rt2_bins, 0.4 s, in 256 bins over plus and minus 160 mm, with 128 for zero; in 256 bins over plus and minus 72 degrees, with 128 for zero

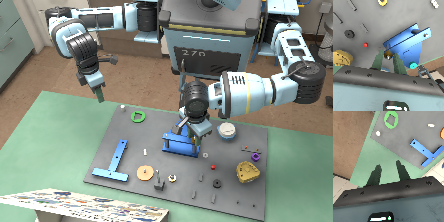R 412 -342 1084, 0 0 -100, 71 70 0, 43. L 475 17 1003, 0 0 -100, -70 -71 0, 29. Base. Camera 1042 96 1843, -61 -18 -77, -23 97 -5

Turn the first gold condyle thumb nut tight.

0 128 128 128 128 128 128 156 128 128 128 128 128 130 173 128 128 128
